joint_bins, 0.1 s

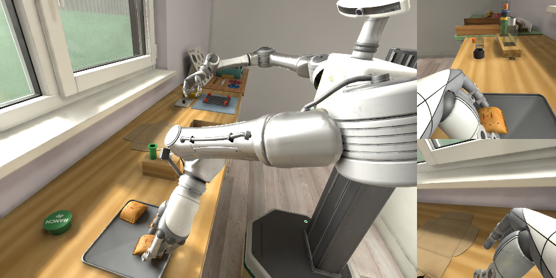R joints 64 71 -71 82 -54 40 -162, 684 -225 128, -20 68 -71, 98 10 -18, 23, tips 14 24 134, 16 78 136, 7 47 80, -11 44 71. L joints 73 87 -92 107 -132 81 -15, 560 550 27, 52 12 -85, 26 -96 3, 26, tips 14 -21 134, 17 -79 135, 7 -47 72, -11 -45 65. Torso joints 643. Base. Camera 400 825 468, 15 -86 -48, -98 -21 7

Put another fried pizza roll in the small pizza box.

128 128 128 128 128 128 128 55 128 128 128 128 128 128 128 128 128 128 128 128 129 129 129 129 129 129 127 26 128 128 128 128 128 128 128 128 128 128 128 128 128 128 128 128
